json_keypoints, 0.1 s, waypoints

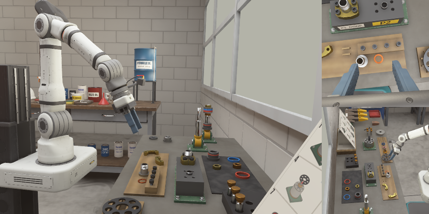R 449 -106 208, 43 3 -90, 7 -100 0, 56. Base. Camera 679 -957 397, -16 98 -13, 99 17 2
{"arm": {"points": [397.9, -110.1, 316.2, 446.2, -68.4, 207.7, 451.6, -144.0, 207.5]}, "base": [0.0, 0.0, 0.000]}

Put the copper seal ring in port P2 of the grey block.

{"arm": {"points": [397.9, -111.3, 275.1, 446.4, -69.2, 166.9, 451.5, -144.8, 166.3]}, "base": [-0.4, -0.1, -0.001]}
